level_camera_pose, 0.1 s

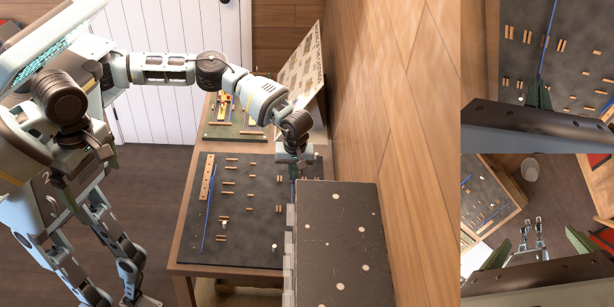R -290 634 571, 0 100 0, -47 0 -88, 110. L 146 1033 939, 0 100 0, -99 0 10, 2. Base. Camera 1124, -3 70 71, 100 5 0
R428658393500600500453500412110 L536758485500600500401500510002 B500500500

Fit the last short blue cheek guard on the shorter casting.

R427658393 L535749487500600500401500511000
